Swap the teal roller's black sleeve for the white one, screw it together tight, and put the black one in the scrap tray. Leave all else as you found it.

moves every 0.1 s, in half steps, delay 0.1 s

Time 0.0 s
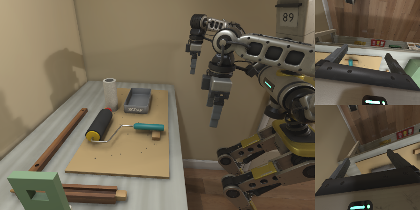C529 R544564460500600500482500402110e600522504 L542569363500600500483500402110e605525328

hold
R500496500 L500496500
R500488500e500488500 L500488500e500488500
R500476500e500474500 L500476500e500474500
R500464500e500464500 L500464500e500464500
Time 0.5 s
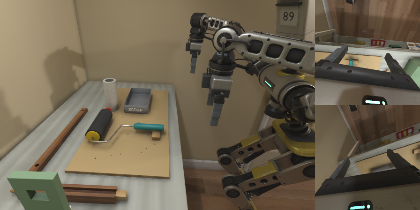C529 R544561460500600500482500402110e600519504 L542566363500600500483500402110e605522328

R500454500e500460497 L500454500e501458501
R500452500e500458497 L500452500e500458503
R500458500e500460500 L500458500e500460500
R500458500e500460500 L500458500e500460500
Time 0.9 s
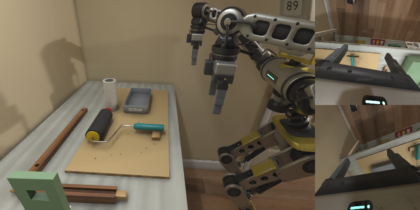C529 R544551460500600500482500402110e600510504 L542556363500600500483500402110e605513328

R500458500e500460500 L500458500e500460500
R500462500e500460500 L500462500e500460500
R500462500e500460500 L500462500e500460500
R500460500e500460500 L500460500e500460500
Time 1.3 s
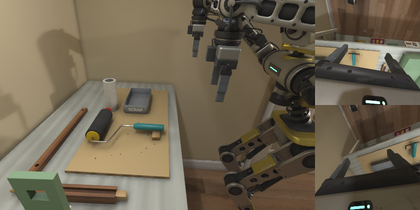C529 R544542460500600500482500402110e600501504 L542547363500600500483500402110e605504328

R500460500e500460500 L500460500e500460500
R500460500e500460500 L500460500e500460500
R500462500e500460500 L500462500e500460500
R500462500e500460500 L500462500e500460500
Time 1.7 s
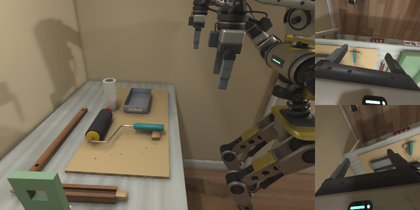C529 R544533460500600500482500402110e600492504 L542538363500600500483500402110e605495328

R500460500e500460500 L500460500e500460500
R500460500e500460500 L500460500e500460500
R500464500e500460503 L500464500e499462499
R500472500e499462504 L500472500e499464496
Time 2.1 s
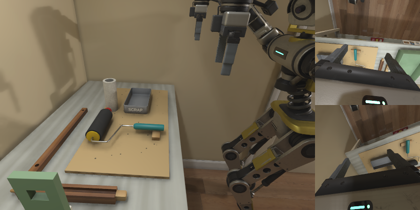C529 R544524460500600500483500402110e600483504 L542529363500600500482500402110e605486328

R500484500e499474504 L500484500e500476497
hold
hold
hold
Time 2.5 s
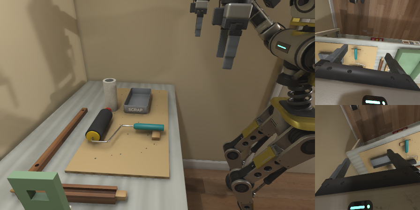C529 R544522460500600500482500402110e600480504 L542528363500600500483500402110e604483328

hold
R500498500
B502500502
B508500510
B518500523
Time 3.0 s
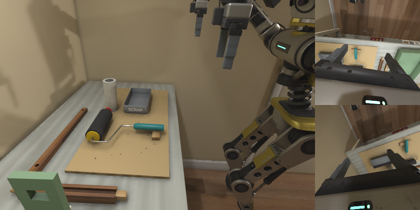C529 R543522460500600500483500401110e598480504 L542527363500600500483500401110e604483328

B529501537
R496502499 L497502497 B539502549
B546503559
R497500497 B552503566
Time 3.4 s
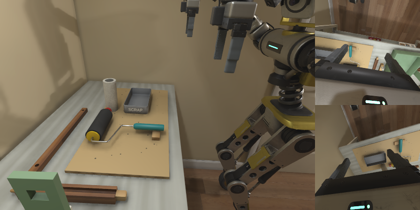C529 R527522447500600500495500400110e572480496 L538527350499600500495500400110e604483323

B556503571
B558504573
L501500499 B557504572
B554504569
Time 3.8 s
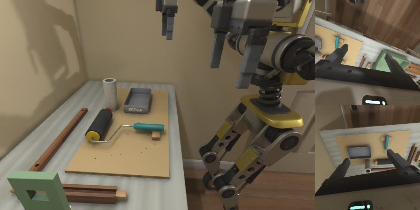C529 R501522420500600500517500401110e535480477 L533527328499600500517500402110e604483315

B550503564
B543502556
L499500501 B535502546
B526501534
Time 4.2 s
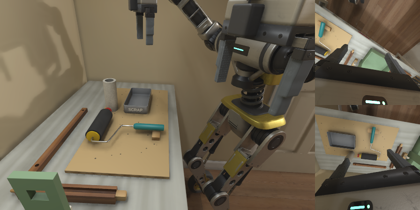C529 R485522393500600500535500406110e509480457 L534528308500600500535500406110e606483310

B516500521
R501498504
L500498503
R503498503
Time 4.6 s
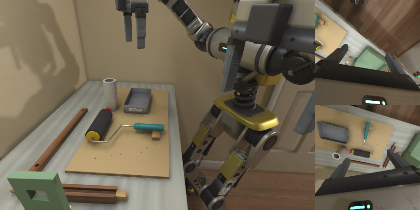C529 R482522385500600500540500408110e504480453 L535528303500600500540500408110e606483309

hold
hold
hold
R501500501500500500460
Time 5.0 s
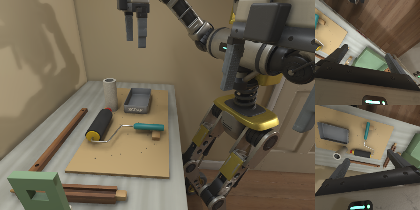C529 R482522385500600500540500408110e504480453 L535528303500600500540500408110e606483309

R501502510500504500460
R504506521500508500460
R508510540500514500473
R509514558500520500500
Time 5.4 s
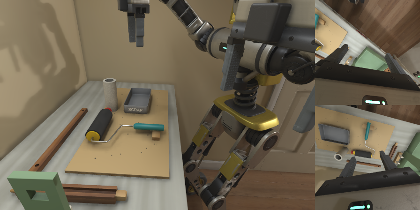C529 R483523389500600500536500407070e503479459 L535528303500600500540500408110e606483309

R512518575500526500500
R515520584500532500500e506490589
R516522588500532500500e512494589
R516522588501532499500e514502588
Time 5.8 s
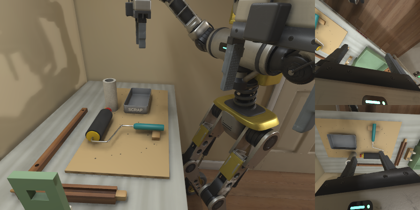C529 R486527405499600500515500401051e504477478 L535528303500600500540500408110e606483309

R515522586501532499500e515508586
R515522586500530500500e518510584
R514520579500528500500
R511516565501524499500
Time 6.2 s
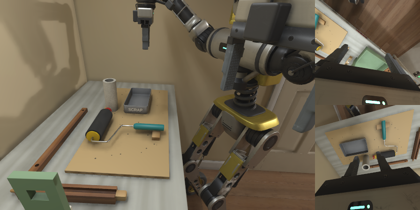C529 R489532424499600499492499400051e508480497 L535527303499600500540500408110e606483309

R508512545501516499500
R504506527501510499500
R503502511
hold
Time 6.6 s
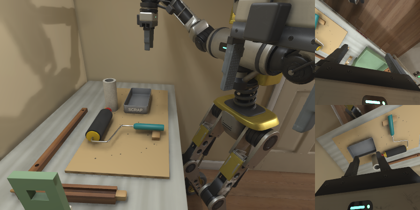C529 R491534433500600500480500402051e509482503 L535528303500600500540500408110e606483309

R500500500500500500500
hold
hold
L501500499500498500500
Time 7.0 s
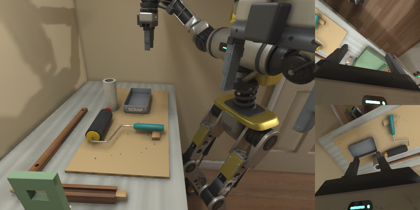C529 R491534433500600500480500402051e509482503 L535528303500600500540500408110e606483309

L504502493500496503500
L510506485499490504500
L516510476500484506500
L519512470500480508500
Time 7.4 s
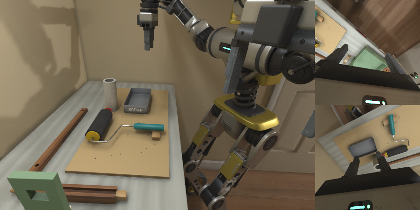C529 R491534433500600500480500402051e509482503 L537529300497600500547501412110e609485308

L521516465499478510500e538520493
L524522462500474511500e542524492
L524530462503470514500e545534489
L524538465504468516500e548544486
